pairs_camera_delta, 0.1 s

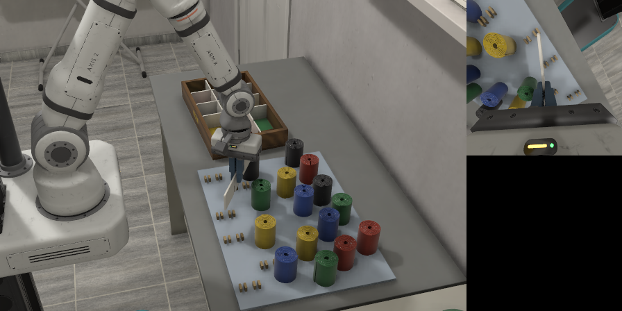R 9 51 1432, 1 80 60, -95 -18 25, 3. Base. Camera 1804, -1 -80 -60

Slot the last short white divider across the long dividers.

position x=+2 y=-37 z=+42 rotation rx=+0.3 ry=+7.9 rz=+5.3 grip=-3
